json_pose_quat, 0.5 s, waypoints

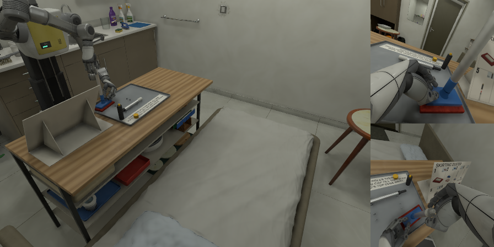R 550 -17 1092, -14 21 -97, 52 -82 -25, 21, tips 15 31 134, 25 72 136, 6 66 134, -11 65 131. L 542 28 873, 26 -78 -57, -95 -30 -2, 10, tips 16 -37 134, 26 -63 135, 7 -64 136, -11 -43 71. Base. Camera 1726 -876 1630, -41 70 -58, 86 51 0
{"right": {"position": [0.550, -0.017, 1.092], "rotation": [0.123, -0.952, -0.277, 0.038], "gripper": 0.021, "thumb": [0.015, 0.031, 0.134], "index": [0.025, 0.072, 0.136], "middle": [0.006, 0.066, 0.134], "ring": [-0.011, 0.065, 0.131]}, "left": {"position": [0.542, 0.028, 0.873], "rotation": [0.270, 0.710, -0.527, 0.380], "gripper": 0.010, "thumb": [0.016, -0.037, 0.134], "index": [0.026, -0.063, 0.135], "middle": [0.007, -0.064, 0.136], "ring": [-0.011, -0.043, 0.071]}, "base": [0.000, 0.000, 0.000]}

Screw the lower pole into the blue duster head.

{"right": {"position": [0.551, -0.015, 1.092], "rotation": [0.117, -0.878, -0.459, 0.063], "gripper": 0.034, "thumb": [0.014, 0.026, 0.134], "index": [0.025, 0.075, 0.136], "middle": [0.006, 0.077, 0.136], "ring": [-0.011, 0.076, 0.131]}, "left": {"position": [0.542, 0.028, 0.861], "rotation": [0.274, 0.715, -0.525, 0.372], "gripper": 0.013, "index": [0.025, -0.064, 0.136], "middle": [0.006, -0.070, 0.139], "ring": [-0.011, -0.043, 0.072]}}
